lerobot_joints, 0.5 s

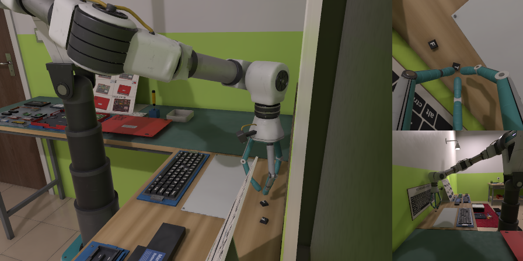R joints 68 30 -93 83 71 -74 -52, 627 -143 46, 2 0 -100, -31 95 -1, 12, tips 0 -13 199, 11 6 199, -11 6 200. Torso joints 487. Base. Camera 628 -825 474, -24 90 -37, 97 25 -3
{"j1.pos": 68.5, "j2.pos": 29.8, "j3.pos": -93.0, "j4.pos": 82.5, "j5.pos": 71.4, "j6.pos": -73.6, "j7.pos": -52.1, "grip.pos": 7, "thumb_x.pos": 0.0, "thumb_y.pos": -12.8, "thumb_z.pos": 199.4, "index_x.pos": 10.8, "index_y.pos": 6.2, "index_z.pos": 199.4, "middle_x.pos": -10.5, "middle_y.pos": 6.2, "middle_z.pos": 199.6, "t1.pos": 487.3, "forward.pos": 0.0, "left.pos": 0.0, "turn_left.pos": 0.0}

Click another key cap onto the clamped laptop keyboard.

{"j1.pos": 68.2, "j2.pos": 29.7, "j3.pos": -93.0, "j4.pos": 82.1, "j5.pos": 70.5, "j6.pos": -73.3, "j7.pos": -50.6, "grip.pos": 7, "thumb_x.pos": 0.0, "thumb_y.pos": -12.3, "thumb_z.pos": 199.5, "index_x.pos": 10.1, "index_y.pos": 5.5, "index_z.pos": 199.5, "middle_x.pos": -10.1, "middle_y.pos": 6.1, "middle_z.pos": 199.7, "t1.pos": 487.3, "forward.pos": 0.0, "left.pos": 0.0, "turn_left.pos": 0.0}
